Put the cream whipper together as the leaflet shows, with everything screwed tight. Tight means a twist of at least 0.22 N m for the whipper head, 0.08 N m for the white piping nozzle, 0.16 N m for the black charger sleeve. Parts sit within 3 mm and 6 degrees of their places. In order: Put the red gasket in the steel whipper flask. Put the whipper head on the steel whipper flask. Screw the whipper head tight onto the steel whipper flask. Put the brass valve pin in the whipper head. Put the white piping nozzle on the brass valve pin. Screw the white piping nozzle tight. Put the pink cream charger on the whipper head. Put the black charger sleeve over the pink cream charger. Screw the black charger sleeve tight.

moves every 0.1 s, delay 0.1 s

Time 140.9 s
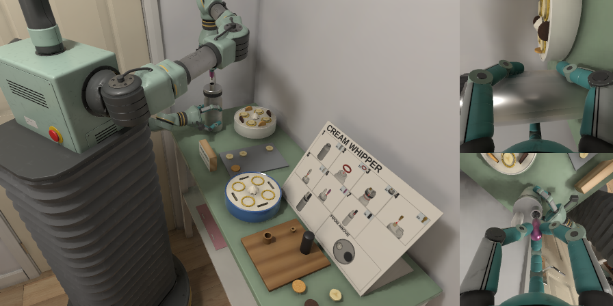C538 R482626550500600500424500435012t500486646i512507646m488507645e501578483 L486679551587510548517586452077t500542646i530488644m445464646e366673506

Lt499488497
Lt499489497
Lt499488498
Lt499488498
Lt499488498
R499499498 Lt499488497
Lt499488497
Lt499488497
Lt499489498
Lt499489498
Lt499488498
R499499499i488495493m510493494 Lt499488497
R499501499500500501500 Lt499488497
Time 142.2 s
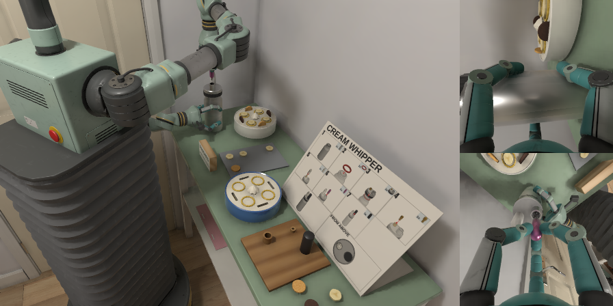C538 R482626550500600500424500435012t500486646i512507646m488507645e501578483 L486679551587510548517586452077t500542645i530488644m445464646e366673506

R500504499 Lt499488497
R500505499 Lt499489498
R500505499 Lt499489498
R499505499 Lt499488498
R498506499 Lt499488498
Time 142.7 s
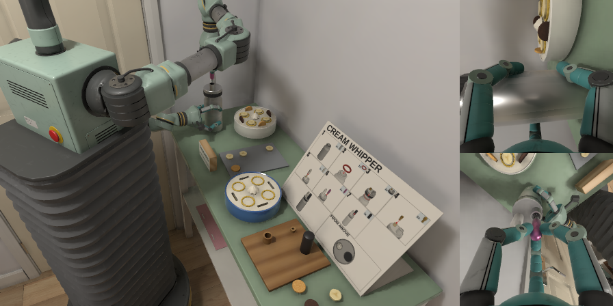C538 R482628550499600500424499435012t500486646i512507645m487507646e501580483 L486679551587510548517586452077t500542645i530488644m445464646e366673506

R498506499i489494494m511494494 Lt499488498
R499506499 Lt499488497
R499505498 Lt499488497
R499505498 Lt499488497
R499505499 Lt499489498
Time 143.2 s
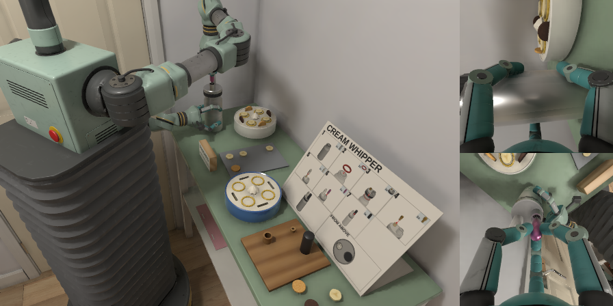C538 R482631550499600500424499435012t500486646i512507645m487507646e502582483 L486679551587510548517586452077t500542645i530488644m445464646e366673507

R499505499 Lt499489498
R499504499 Lt499489498
R499503499 Lt499488497
R499502499 Lt499488497
R499502499 Lt499488497
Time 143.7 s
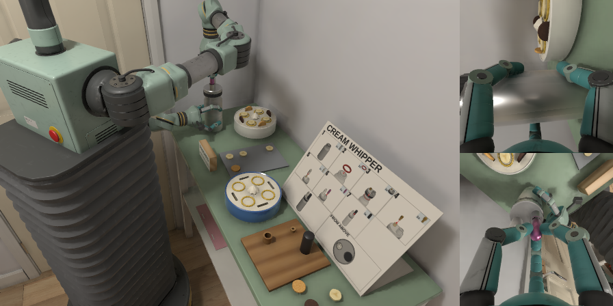C538 R482634550499600500424499435012t500486646i512507645m487507646e502583483 L486679551587510548517586452077t500542645i530488644m445464646e366673506

R499502499 Lt499489498
R499502499 Lt499489498
R498502499 Lt499489498
R498502499 Lt499488498m547527491
R498503499 Lt499488498
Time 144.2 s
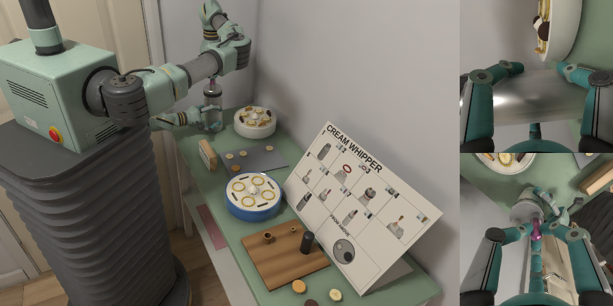C538 R482635550499600500424499435012t500486646i512507645m487507646e502584483 L486679551587510548517586452077t500542645i530488644m445464646e366673506

R499503499 Lt499488497
R499503499 Lt499488497
Rt500509495i490494494 Lt499489497
R498500498500500499500 Lt499489498m547528491
Lt499489498
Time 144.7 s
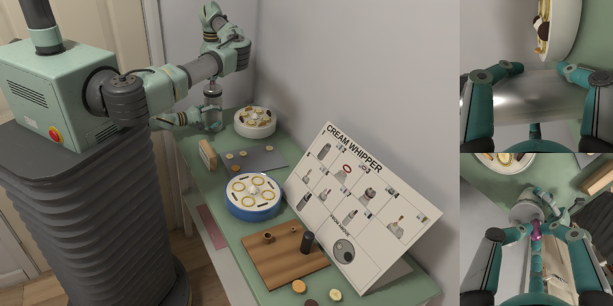C538 R482637550499600500424499435012t500486646i512507645m487507646e502586483 L486679551587510548517586452077t500542645i530488644m445464646e366673506

Lt499489498
Lt499488498
Lt499488498
Rt500507497i491495496m509495496 Lt499488498
R499498499t500503499i497498499m503498499 Lt499488497
R499497499t500499500i501500500m499500500 Lt499488497
Rt500498500i502501500m498501500 Lt499488497
Rt500497499i502502499m497501499 Lt499489498
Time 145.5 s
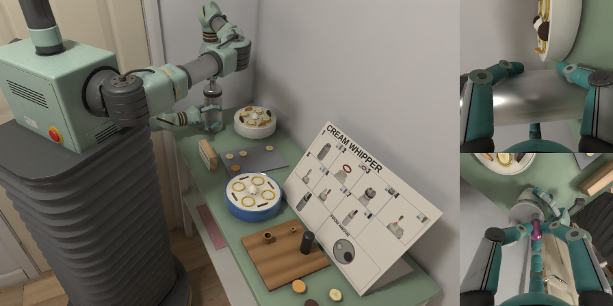C538 R482637550500600500424500435014t500485646i513508646m487508646e502585483 L486679551587510548517586452077t500542645i530488644m445464646e366673507

Ri502501500m498501500 Lt499489498
Rt500498500i502501500m498501500 Lt499489498
Rt500498501i502501501m498501501 Lt499488497
Rt500498501i502501501m498502501 Lt499488497
R499496499t500498501i502501501 Lt499488497
R499489499 Lt499489498
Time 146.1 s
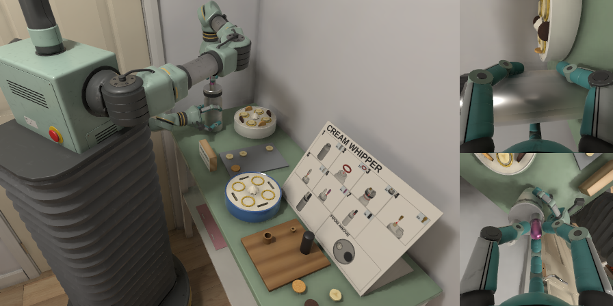C538 R482636550500600500424500435023t500481646i516510646m483510646e502585483 L486679551587510548517586452077t500542645i530488644m445464646e366673506

R500478496 Lt499489498
R503466490501499500500t500499500m499500500 Lt499489498
R509463476502497499500i501500500 Lt499488498
R517470458504495498500 Lt499488498
R524481443507494497500t500493500i507504500m494504500e543500447 Lt499488497
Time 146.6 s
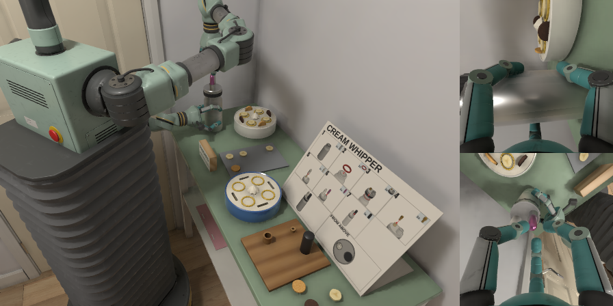C538 R484626546500600501425501434025t500479646i518510647m482510647e504579480 L486679551587510548517586452077t500542645i530488644m445464646e366673506

R528489435509493495500t500491500i508505500m492505500 Lt499488497
R529495432510492493500t500493500i507504500m493504500 Lt499488497
R529497432510491491500 Lt499489498
R528500432509491490500 Lt499489498
R528501433507490489500 Lt499489498
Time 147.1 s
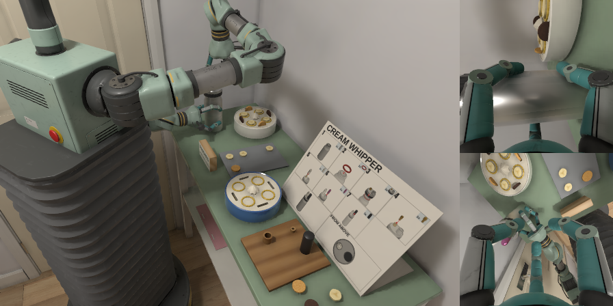C538 R496623520509598516434518427043t500471646i525515647m475515647e522580454 L486679551587510548517586452077t500542645i530488644m445464646e366673506

R527503433505490489500 Lt499489497
R527503434501489490500 Lt499489497
R528505434498489491500 Lt499489497
R528506435494489493500 Lt499489498
R528507435492489494500 Lt499488498
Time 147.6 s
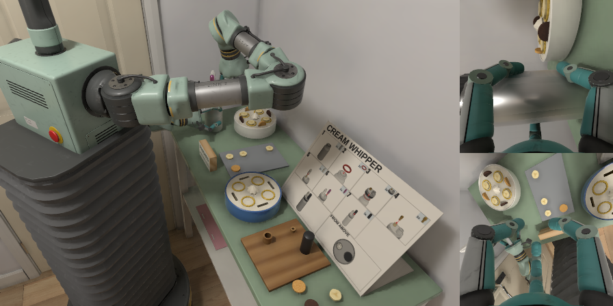C538 R509624492520595523449530419043t500471646i526515647m474515647e530582422 L486679551587510548517586452077t500542645i530488644m445464646e366673507

R528508435491489495500 Lt499488498
R528509435491489495500 Lt499488498
R528510435491489495500 Lt499489498
R528511436491488495500 Lt499489498
R527513436491488496500 Lt499488498
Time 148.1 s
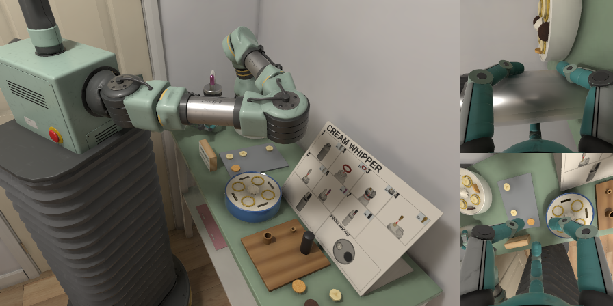C538 R522629465524596515465523409043t500471646i526515647m474515647e527584393 L486679551587510548517586452077t500542645i530488644m445464646e366673507

R527515436491488496500 Lt499488498
R527516436491489496500 Lt499488498
R528518437490489497500 Lt499489497
R528519438490489500500 Lt499489497
R528521438491489503500e468508459 Lt499488497
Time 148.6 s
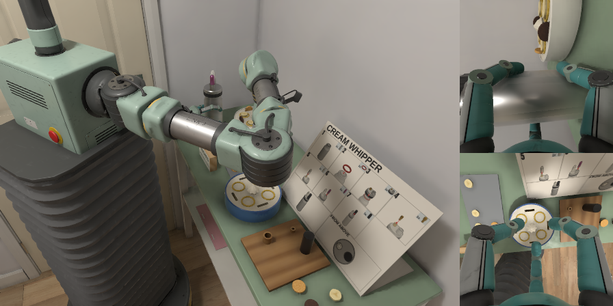C538 R534636438527596507482512402043t500471646i526515647m474515647e515590367 L486679551587510548516586452077t500542645i530488644m445464646e366673507

R528523439492489506500e471507465 Lt499488498
R527525440493490509500e475505472 Lt499488498
R527529441494490511500e479503478 Lt499489498
R526532442496491513500 Lt499489498
R525537444498491513500 Lt499489498
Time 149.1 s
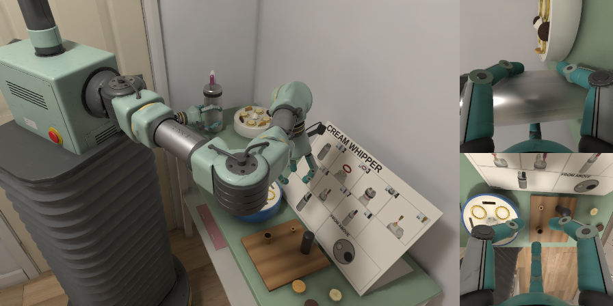C538 R546647412515599500496500400043t500471646i526515647m474515647e503592352 L486679551587510548517586452077t500542645i530488644m445464646e366673507

R523541448499492512500 Lt499488498
R520544455500492509500 Lt499488498
R515542464501494506500e502506502 Lt499488497
R510533476501496503500e501509502 Lt499489497
R505522486 Lt499489497
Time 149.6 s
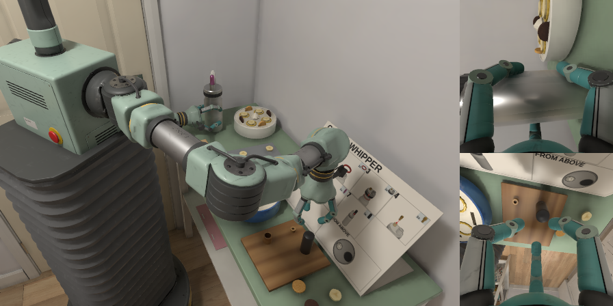C538 R555665393500600500507500400043t500471646i526515647m474515647e501593349 L486679551587510548517586452077t500542645i530488644m445464646e366673507

R501510494500499500500 Lt499489498
Lt499489498
Lt499488498m548527491
Lt499488498
Lt499489498
Lt499489498
R499498499 Lt499489498
R499501499 Lt499489498
